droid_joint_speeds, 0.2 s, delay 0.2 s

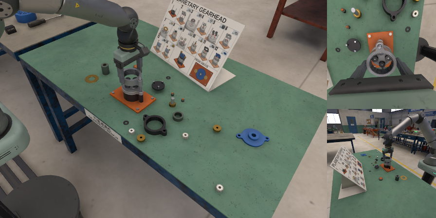R joints 57 35 44 97 -28 60 -93, 518 -229 938, 0 0 -100, -100 1 0, 82. Torso joints 469. Base. Camera 13 -798 1509, 55 44 -71, 64 -77 3

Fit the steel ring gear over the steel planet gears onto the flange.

[-0.03, 0.05, -0.04, 0.03, -0.04, -0.08, 0.03, 0.38, 0.000, 0.000, 0.000, 0.00]
